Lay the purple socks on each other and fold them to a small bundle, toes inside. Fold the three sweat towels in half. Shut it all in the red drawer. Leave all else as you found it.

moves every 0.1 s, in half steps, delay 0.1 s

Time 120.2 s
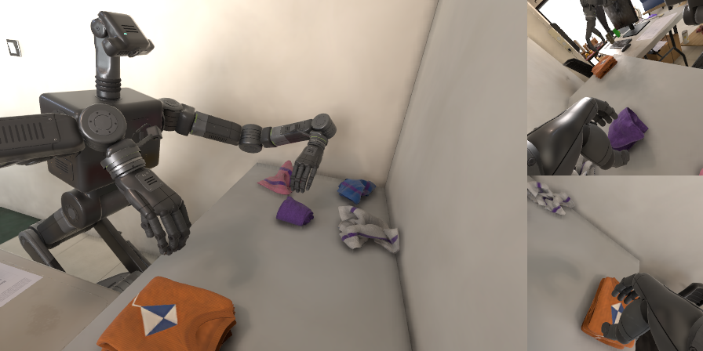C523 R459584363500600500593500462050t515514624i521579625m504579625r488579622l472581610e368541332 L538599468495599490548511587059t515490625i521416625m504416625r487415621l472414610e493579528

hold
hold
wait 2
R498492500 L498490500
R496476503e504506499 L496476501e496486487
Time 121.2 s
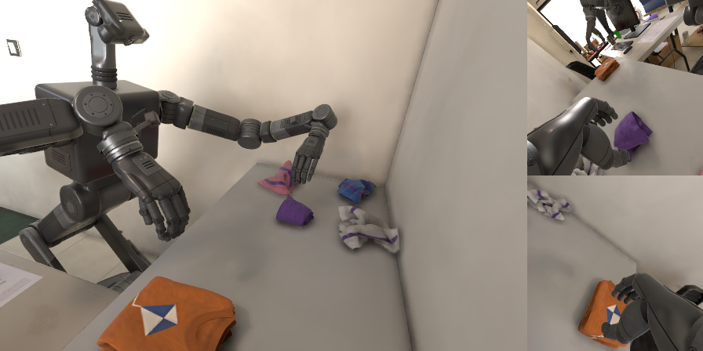C523 R459573363501600500593499462050t515514624i521579625m504579625r488579622l472581610e368540333 L537588468496599489548511587059t515490625i521416625m504416625r487415621l472414610e491571524

R500452500e505474505 L500452500e492446479
R500456500e503472506 L500456500e491448481
R500456502e503472506 L498456500e491448481
R498456502e505474505 L498456500e491446481
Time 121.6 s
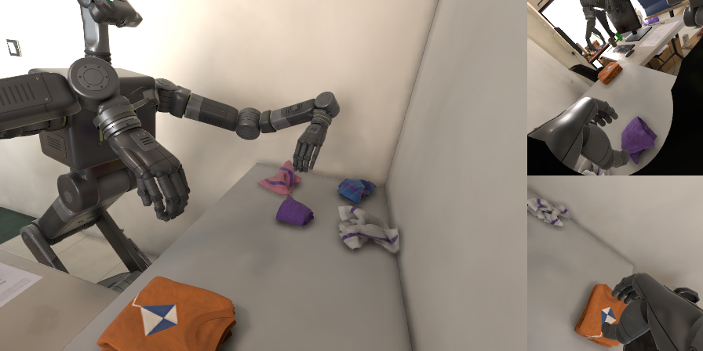C523 R459564363500600500593500462050t515514624i521579625m504579625r488579622l472581610e369534334 L538579468496599490548511587059t515490625i521416625m504416625r487415621l472414610e490560520

R498460500e505476505 L498462500e491448481
R500472498e503484506 L500474500e491456483
R500490500500500502500e505498503 L498490502502500502500e496480487
Re506506501
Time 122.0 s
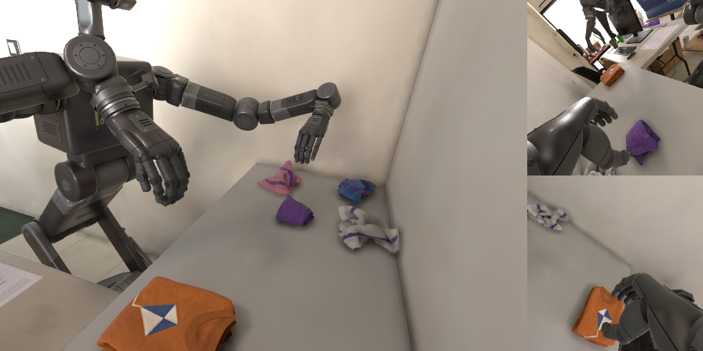C523 R459558363500600500593500462050t515514624i521579625m504579625r488579622l472581610e370531335 L538573468495599490548511587059t515490625i521416625m504416625r487415621l472414610e488552517

hold
L500494500
hold
hold
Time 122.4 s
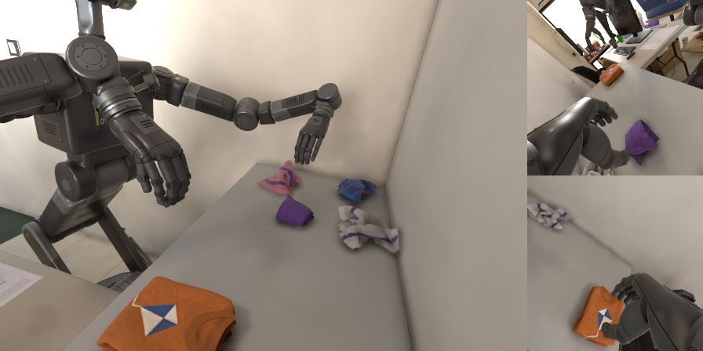C523 R459559363500600500593501462050t515514624i521579625m504579625r488579622l472581610e370532335 L538574468495599491548511587059t515490625i521416625m504416625r487415621l472414610e488553516

L501496506498496498500
L504496511498490498500
L507498517498484500500e496506525
L509498519498482500500e497502531
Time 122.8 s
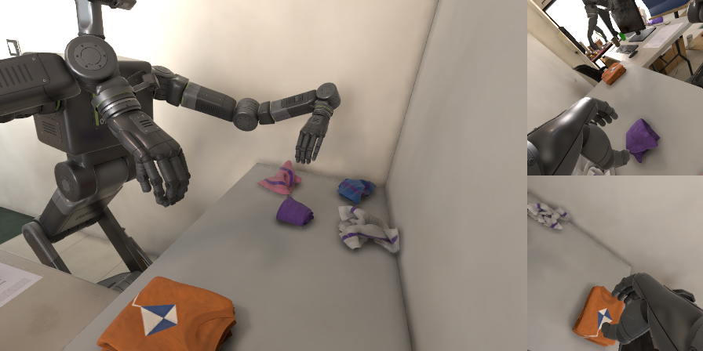C523 R459559363500600500593501462050t515514624i521579625m504579625r488579622l472581610e370532335 L539574469496599489543511590059t515490625i521416625m504416625r487415621l472414610e488554519

L510498521498480500500
L510498523498478500500
L512498522498478500500
L512498524496476499500
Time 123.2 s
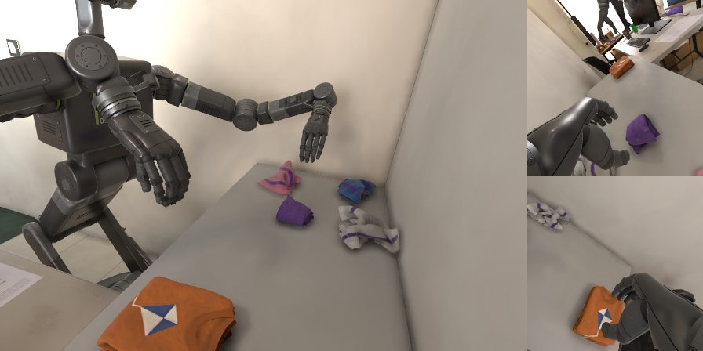C523 R459559363500600500593501462050t515514624i521579625m504579625r488579622l472581610e370532335 L542574473497599488529513595059t515490625i521416625m504416625r487415621l472414610e486556525

L514502524496474499500
L515502526496472499500
L515502528498470500500
L515502528498470500500
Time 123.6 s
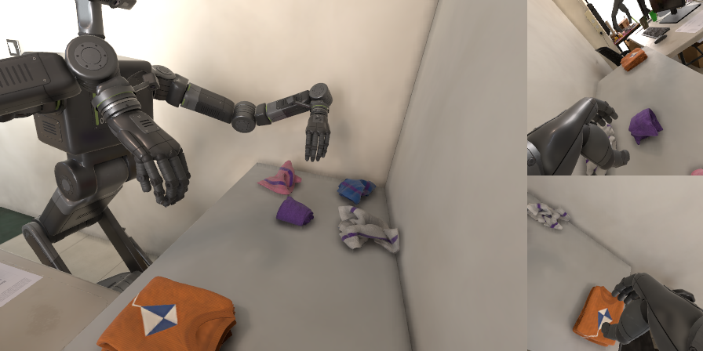C523 R459558363500600500593501462050t515514624i521579625m504579625r488579622l472581610e370531335 L545575478500599485511515598059t515490625i521416625m504416625r487415621l472414610e484560531

L515502528496468501500
L517504528496468499500
L517504528496466499500
L517504528496466499500
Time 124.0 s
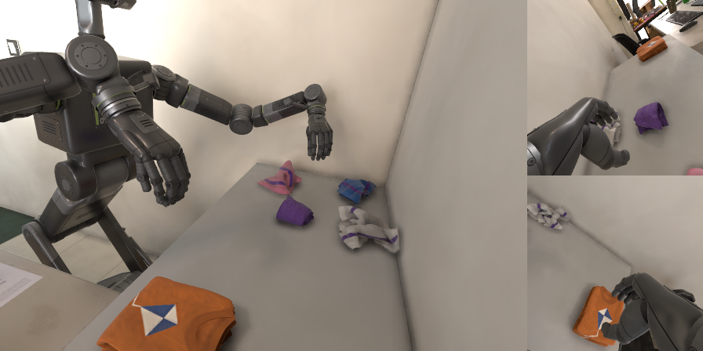C523 R459558363500600500593501462050t515514624i521579625m504579625r488579622l472581610e370531335 L549576484504598483488517598059t515490625i521416625m504416625r487415621l472414610e481564537

L517504528496466501500
L517504528496464501500
L517506526496464499500
L517508528498464498500r500501500
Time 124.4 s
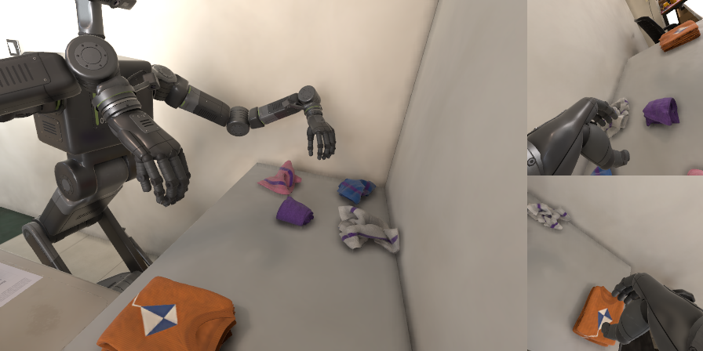C523 R459558363500600500593501462050t515514624i521579625m504579625r488579622l472581610e370531335 L553577489508598481465520591059t515490625i521416625m504416625r487415621l472414610e477567543

L517508526498466498500
L517508526495468497500t500499500l500499500
L516508524495470493500t501497500i500501500m500501500l500501500
L514510524495470493500t501491500i500504500m500502500r500501500
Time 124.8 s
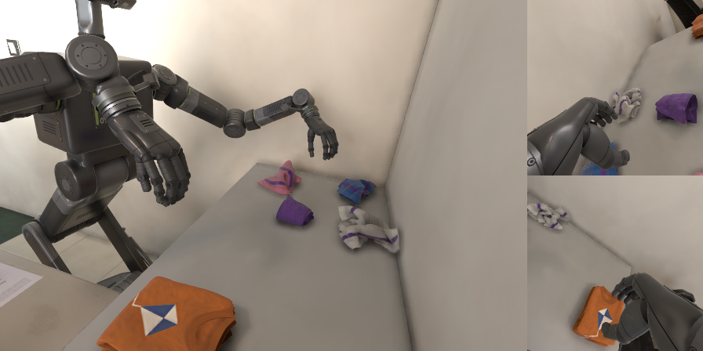C523 R459558363500600500593501462050t515514624i521579625m504579625r488579622l472581610e370531335 L557580494514597481446524581059t515490625i521416625m504416625r487416621l472413610e473571547

L514514522495470493500t500497500i500502500m500501500
L516516522495470493500t500501500l500499499
L516518522495472493500m500501500r500501500l500501499
L514516520495472493500t500502500i500501500m500502500
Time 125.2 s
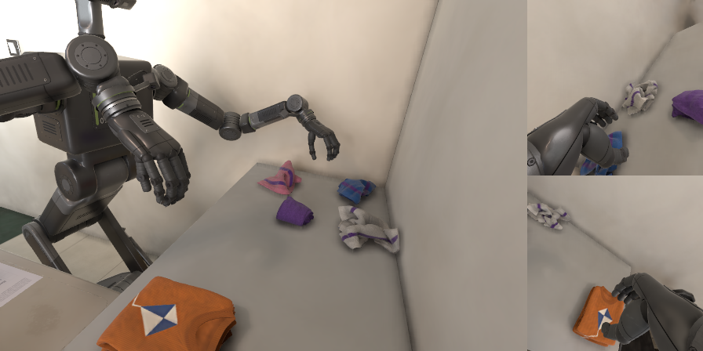C523 R459558363500600500593501462050t515514624i521579625m504579625r488579622l472581610e370532335 L561583499523596481432529567054t515487625i521418625m504417625r487417621l472415609e469575550

L513518518495474493500r500501500
L513518518497474492500m500501500l500501500
L513520516497474494500r500501500
L511518514497476494500l500501500
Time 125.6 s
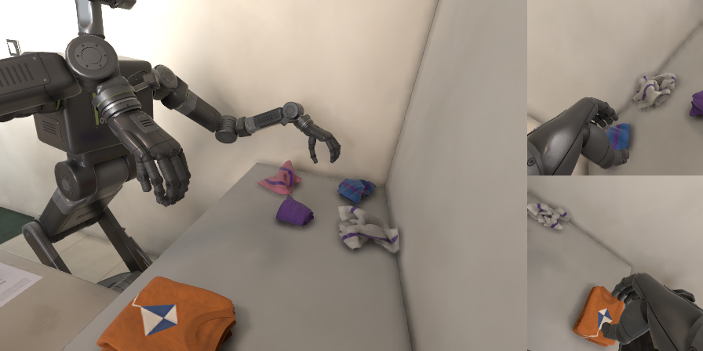C523 R459558363500600500593501462050t515514624i521579625m504579625r488579622l472581610e370532335 L564587502530594483422534552054t515488625i521419625m504419625r487418621l472416609e465580551

L511518514495476495500t500497500i500502500m500501500r500501500
L511518514495478495500t500492499i500504500m500502500r500501500l500501500
L510518510497480494500t500497500i500502500m500501500r500501500
L510516510497480494500t500501500i500499500m500501500r500501500
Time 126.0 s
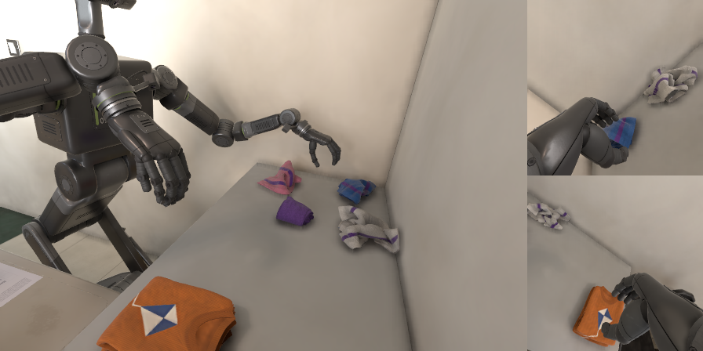C523 R459558363500600500593501462050t515514624i521579625m504579625r488579622l472581610e370532335 L567591505536592486416538539046t515482624i521422626m504420625r487419621l472417609e462584550

L508514511497482496500i500498500
L508514509497482496500t500502500i500499500r500501500l500501500
L506514509497484496500
L505514505497486496500
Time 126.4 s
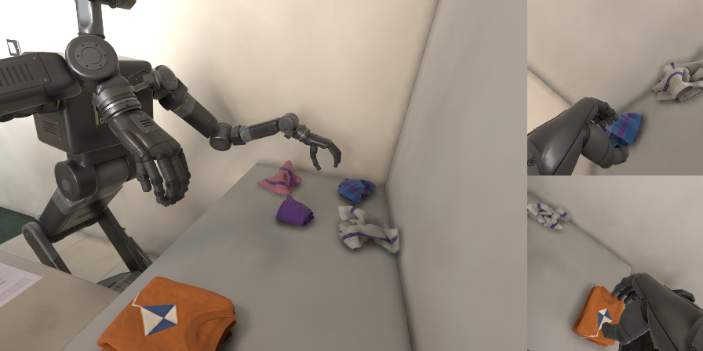C523 R459558363500600500593501462050t515514624i521579625m504579625r488579622l472581610e370532335 L569595507539591488413541527050t515486624i521420626m504420625r487420621l472418609e461587547

L505508505499490496500
hold
hold
hold
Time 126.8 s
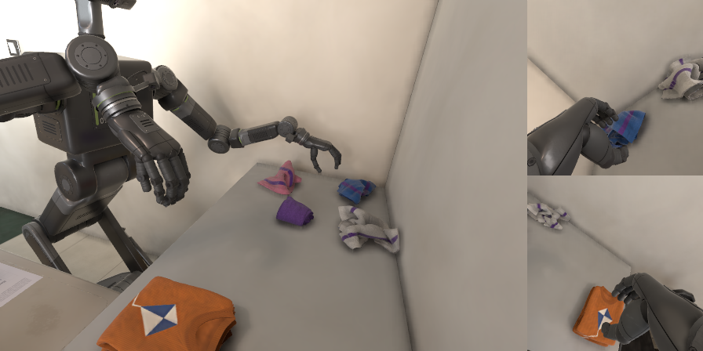C523 R459558363500600500593501462050t515514624i521579625m504579625r488579622l472581610e370532335 L570596508541590490413543523050t515486624i521420626m504420625r487420621l472418609e460589546

hold
hold
hold
L498496498
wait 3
L498496500 B501500500
B510500500
B524500500
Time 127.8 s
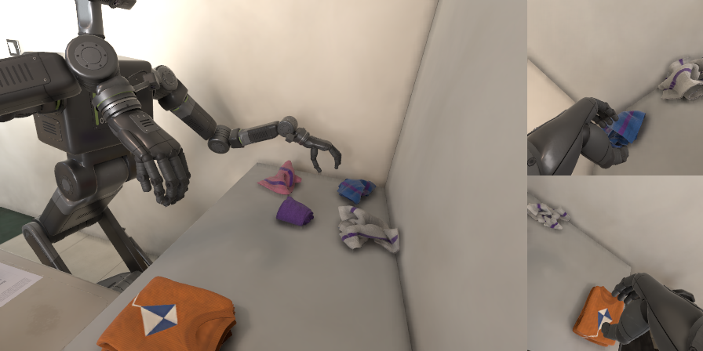C523 R460558363500600500593500462050t515514624i521579625m504579625r488579622l472581610e371532334 L570595507542590490413543523050t515486624i521420626m504420625r487420621l472418609e462588545

B536500500
B545500500
B546500500
B541500500
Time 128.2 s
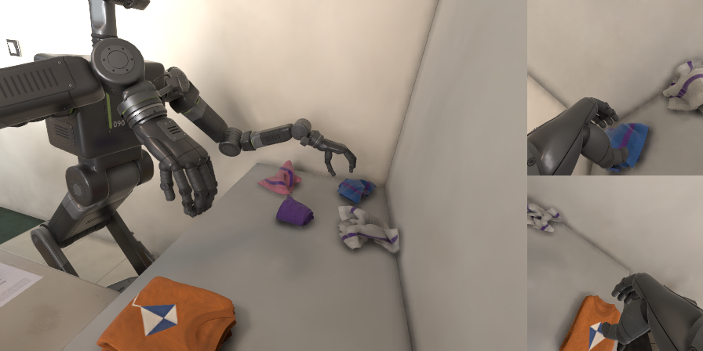C523 R477559354499600500593501462050t515514624i521579625m504579625r488579622l472581610e388532326 L588596498541591490413542524050t515486624i521420626m504420625r487420621l472418609e478588536

B530500501
B515500501
hold
hold
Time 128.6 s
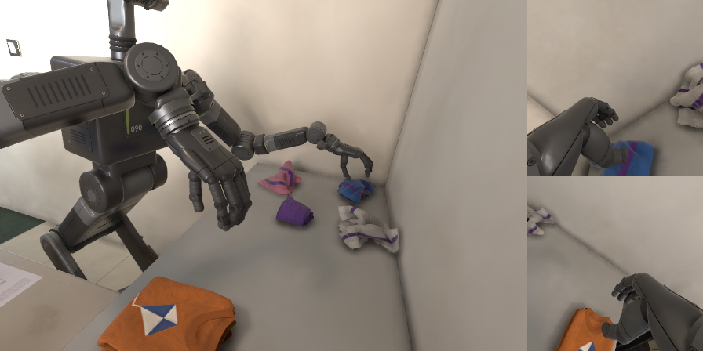C523 R485559351499600500593501463050t515514624i521579625m504579625r488579622l472581610e395531322 L595596495541591490413543523050t515486624i521420626m504420625r487420621l472418609e484589534

hold
hold
hold
hold
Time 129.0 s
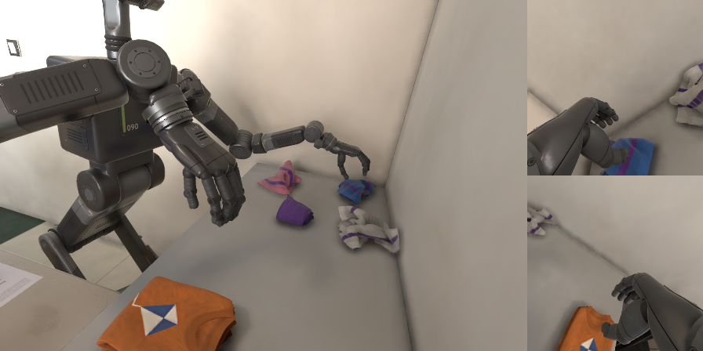C523 R484559351499600500593501463050t515514624i521579625m504579625r488579622l472581610e395532322 L594596496541590490413543523050t515486624i521420626m504420625r487420621l472418609e484588533

R498498500
hold
hold
hold
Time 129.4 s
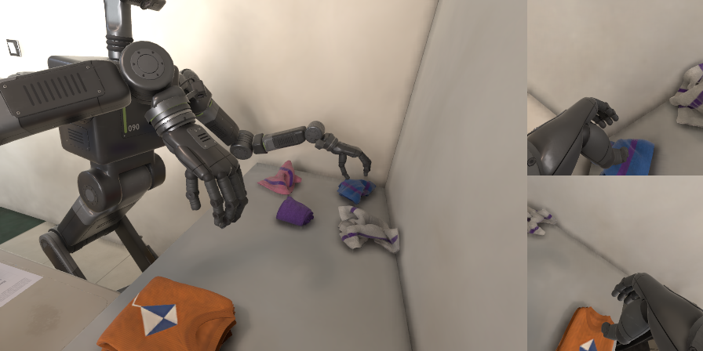C523 R484558351500600500593500463050t515514624i521579625m504579625r488579622l472581610e395532322 L594596496541590490413543523050t515486624i521420626m504420625r487420621l472418609e485588533

L501504494501500508500t500501500i500499500m500499500r500499500l500499500
L502512488505500515500t500503500i500498500m500498500r500498500l500498500
L501518484506500521500
L501522480506500525500i500498500m500498500r500498500l500498500
